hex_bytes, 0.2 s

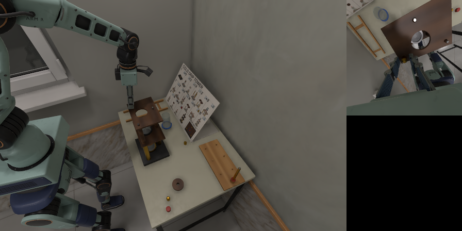R -218 536 574, -16 99 -4, 24 0 -97, 33. Base. Camera 874, -3 74 67, 100 4 0

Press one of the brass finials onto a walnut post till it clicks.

7E5801757800800800C1D800800800
